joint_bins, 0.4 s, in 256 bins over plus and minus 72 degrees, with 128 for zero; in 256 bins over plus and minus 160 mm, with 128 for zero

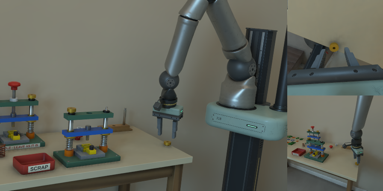R joints 12 36 -20 139 20 15 120, 282 -171 850, -17 -3 -99, 19 -98 0, 49. Torso joints 579. Base. Camera 1639 654 1304, -80 -56 -19, -59 80 9

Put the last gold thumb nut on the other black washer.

130 130 130 130 130 124 127 114 128 128 128 128
